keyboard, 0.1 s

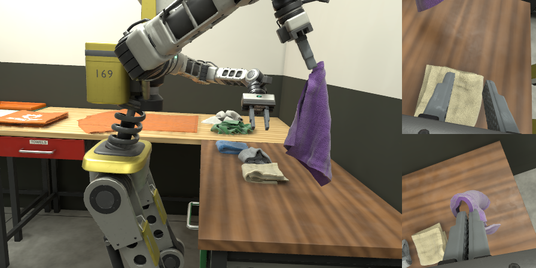R 276 -1 833, 48 88 -6, -12 0 -99, 3. L 209 210 1075, 1 71 -71, -100 0 -2, 36. Base. Camera 1184, 1 22 97, 100 -5 0

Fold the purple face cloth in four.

R> w1 e4 x1
